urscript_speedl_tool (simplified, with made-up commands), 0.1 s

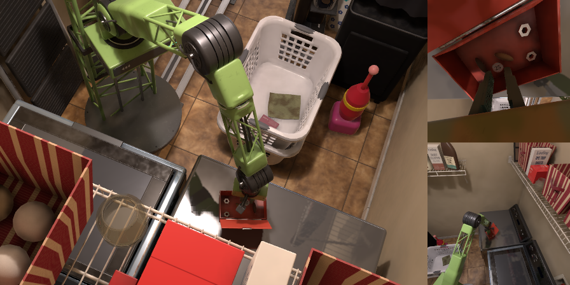R 204 1789 592, 0 100 0, -98 0 17, 23. Base. Camera 1801, 5 91 41, 100 -5 0

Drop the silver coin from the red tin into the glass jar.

speedl(in_tool([0.001, 0.001, 0.058, 0.00, 0.00, 0.00]), a=5)
rq_move(204)
set_base([0.000, 0.000, 0.00])
